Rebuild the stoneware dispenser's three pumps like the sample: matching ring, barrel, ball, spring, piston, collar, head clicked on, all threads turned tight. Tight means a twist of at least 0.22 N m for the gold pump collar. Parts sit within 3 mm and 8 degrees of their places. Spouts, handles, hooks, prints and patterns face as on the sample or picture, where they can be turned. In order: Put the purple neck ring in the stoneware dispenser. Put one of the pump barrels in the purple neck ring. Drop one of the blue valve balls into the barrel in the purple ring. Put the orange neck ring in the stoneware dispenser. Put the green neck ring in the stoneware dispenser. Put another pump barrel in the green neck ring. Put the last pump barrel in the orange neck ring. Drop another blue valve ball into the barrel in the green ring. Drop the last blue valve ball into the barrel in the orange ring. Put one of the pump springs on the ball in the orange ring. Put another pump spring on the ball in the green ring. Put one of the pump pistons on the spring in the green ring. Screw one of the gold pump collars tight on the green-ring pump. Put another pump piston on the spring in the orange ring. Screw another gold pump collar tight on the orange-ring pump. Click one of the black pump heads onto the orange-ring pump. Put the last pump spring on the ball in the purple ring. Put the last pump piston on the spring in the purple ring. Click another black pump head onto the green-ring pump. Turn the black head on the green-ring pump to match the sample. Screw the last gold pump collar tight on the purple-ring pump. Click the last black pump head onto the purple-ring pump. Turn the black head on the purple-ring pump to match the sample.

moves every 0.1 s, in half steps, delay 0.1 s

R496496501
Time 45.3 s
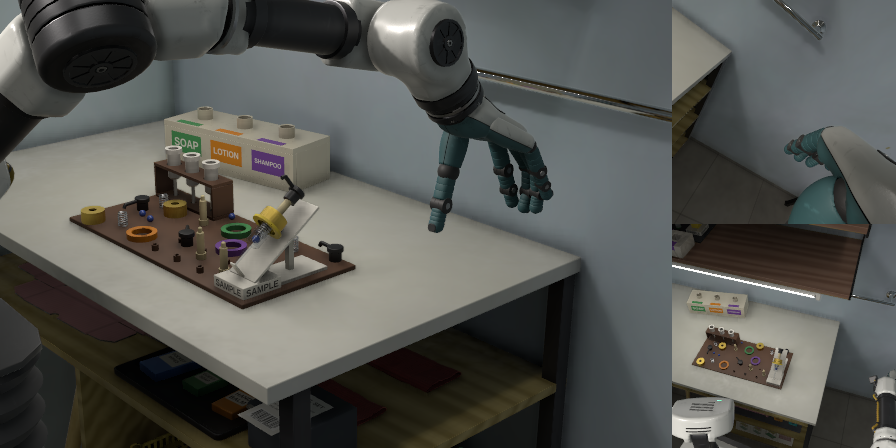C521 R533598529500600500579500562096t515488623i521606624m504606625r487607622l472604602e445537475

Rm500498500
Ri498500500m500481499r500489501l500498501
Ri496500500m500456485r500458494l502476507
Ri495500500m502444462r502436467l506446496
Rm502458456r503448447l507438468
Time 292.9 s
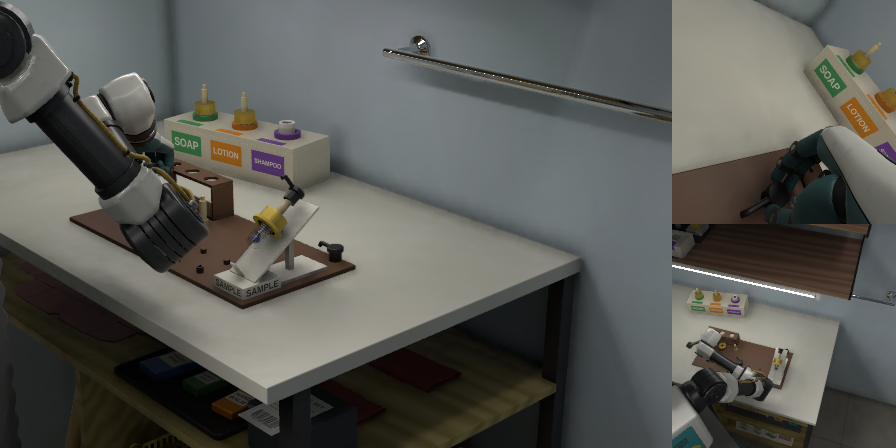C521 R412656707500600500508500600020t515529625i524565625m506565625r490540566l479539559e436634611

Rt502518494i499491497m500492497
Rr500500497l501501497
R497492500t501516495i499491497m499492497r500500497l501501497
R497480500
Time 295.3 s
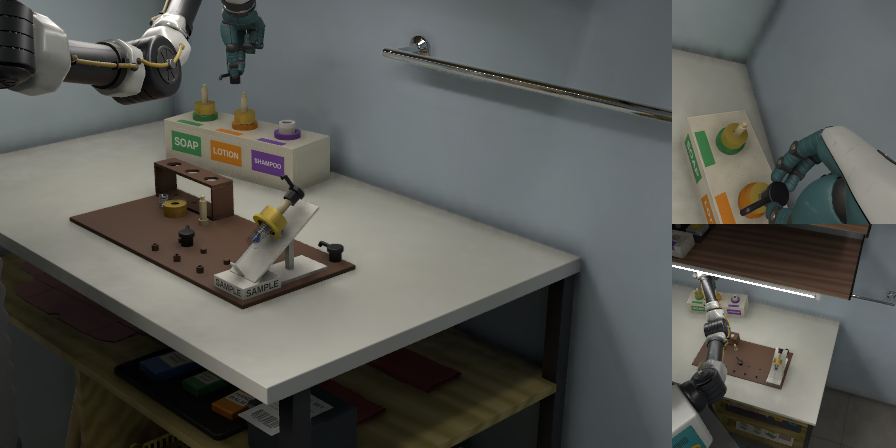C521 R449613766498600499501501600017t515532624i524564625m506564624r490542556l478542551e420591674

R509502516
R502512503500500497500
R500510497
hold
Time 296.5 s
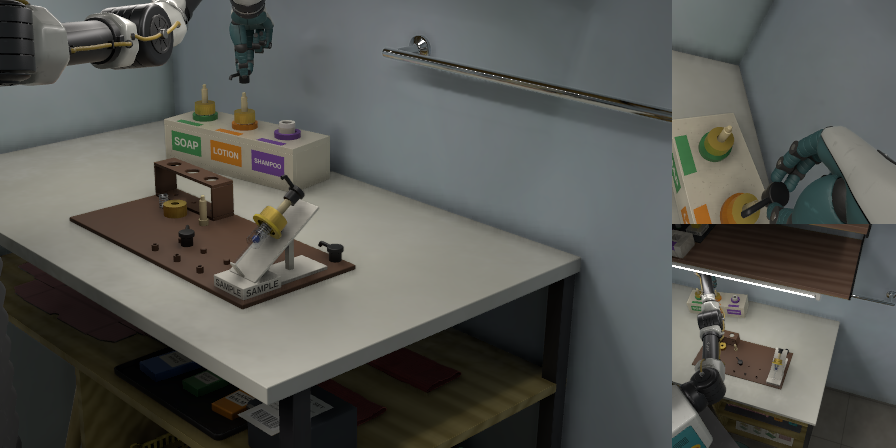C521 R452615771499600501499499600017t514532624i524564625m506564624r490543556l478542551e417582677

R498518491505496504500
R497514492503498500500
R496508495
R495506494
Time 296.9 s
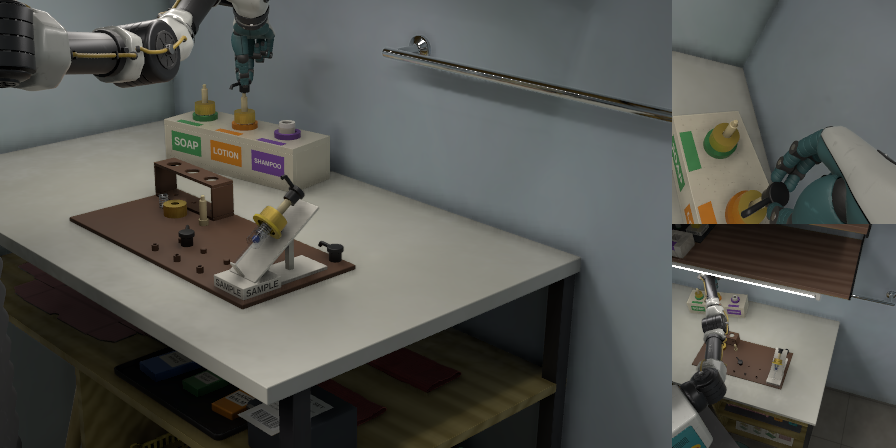C521 R452619770497600504497496600017t514532624i524564625m506564624r490543556l478542551e420587675

hold
hold
hold
R498508497t504524491i498488496m500489496
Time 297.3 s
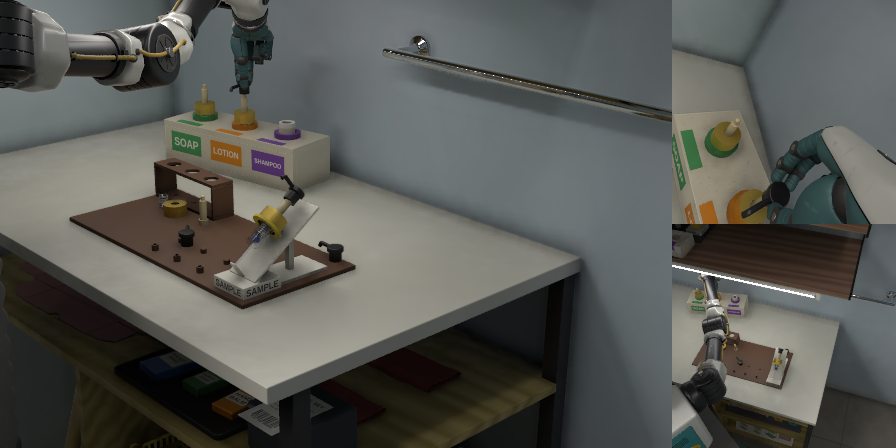C521 R452620770498600504497495600017t514532624i524563625m506564624r490543556l478542551e420588674

R496516495t504527489i498486496m500488495
R495524494m500487495
R495530494
R495534494
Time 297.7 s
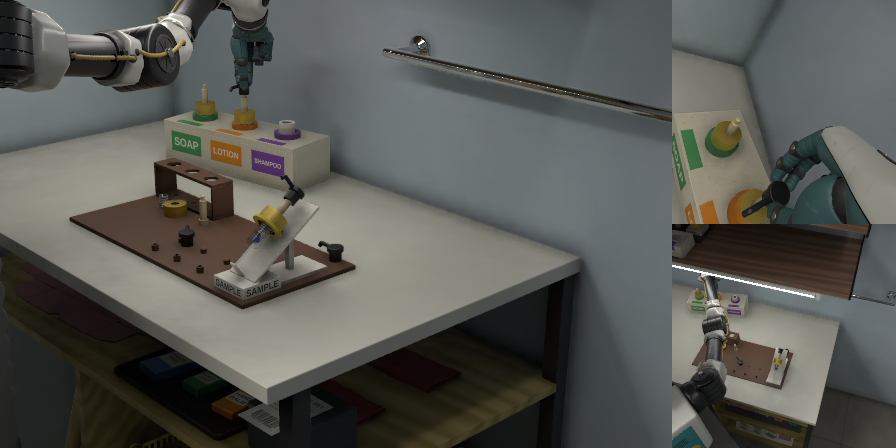C521 R452621770498600505497495600016t514533623i524563625m506564624r490543556l478542551e420589674

R495536494t504527489
R496532495
hold
hold
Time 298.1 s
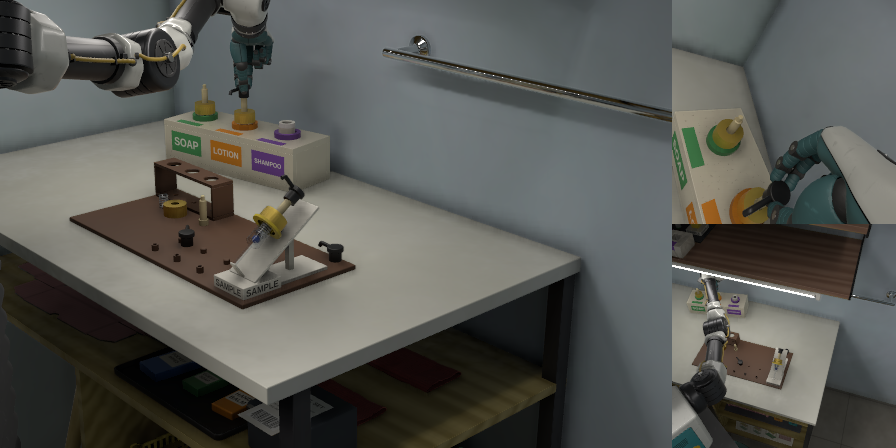C521 R452622770498600506497494600016t514533623i525563625m506564624r490543556l478542551e420591674

R498518497
R499508498
R497502500
R497498500
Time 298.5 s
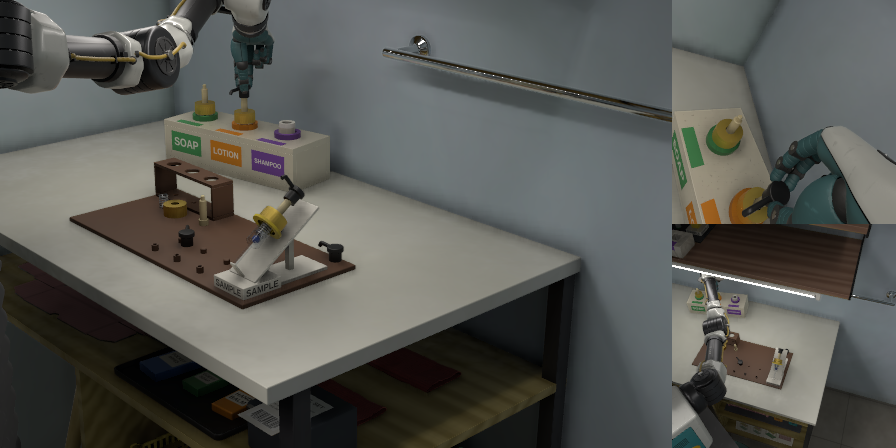C521 R452622770497600505497495600016t514533623i525564625m506564625r490543556l478542551e420590674

hold
hold
hold
R496498495t502514496i498493498m500493498
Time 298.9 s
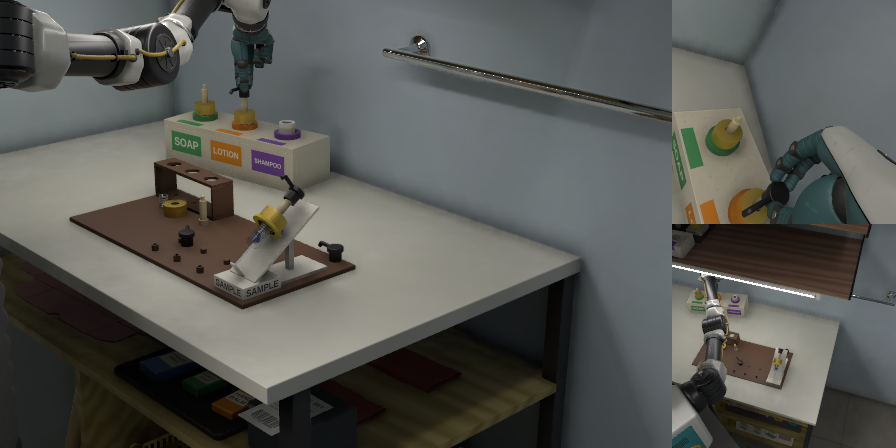C521 R452622770497600504497496600016t514533623i525564625m506564625r490543556l478542551e420588675

Rt500500499i500499500m500499500
R496498495t500498500i500502500m500502500
Rt500496500i500504500m500504500
R496496495t500497500i500505500m500505500
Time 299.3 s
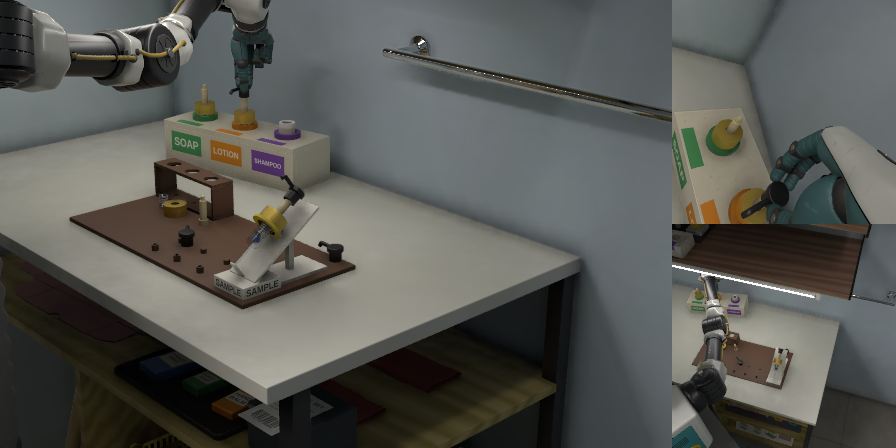C521 R452622770497600504497496600020t514530623i525565625m506565625r490543556l478542551e420588674

R496492495t500497500
R496482495t500497500m500501500r500499502l500499501
R498472494t501497501i499500500r500498506l501498505
R492456489502498499500i499500500r500499505l500499504
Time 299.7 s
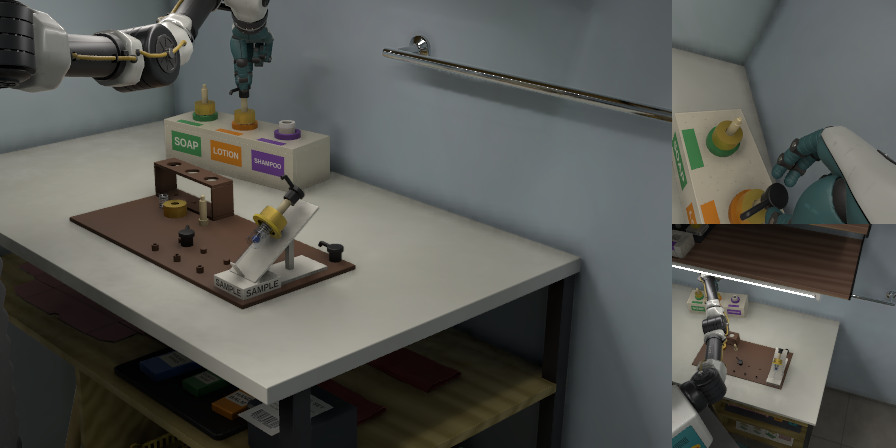C521 R452620770497600504497496600027t514527623i525569625m506569625r490542557l478541552e420589674

R484446482502494499500r500499503l500499503
R472456469505486496500r500500502l500500502
R461476457505478494500r500500502
R452496448507470492500r500500502l501500502
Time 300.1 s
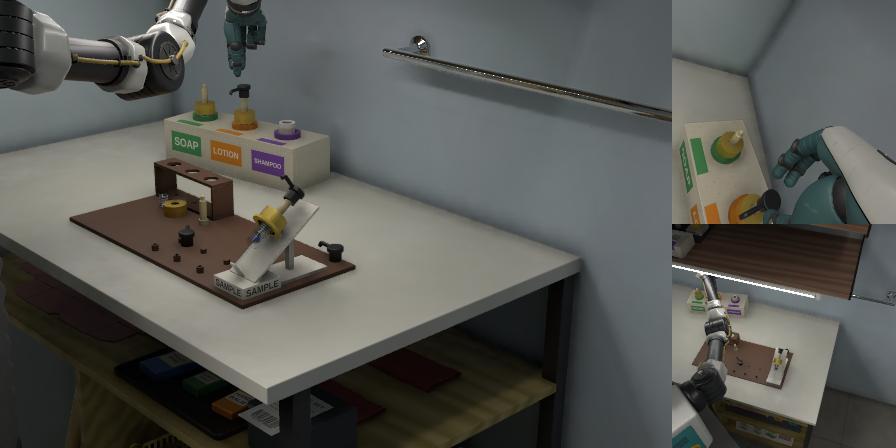C521 R448612767499600506490494599029t515525624i524569625m506569625r490541562l478540556e421591673

R449502448507466492500r500500502
R452506448508466491500r500500502l500500502
R453506450508464491500r500500502l500500502
R452506451508464491500
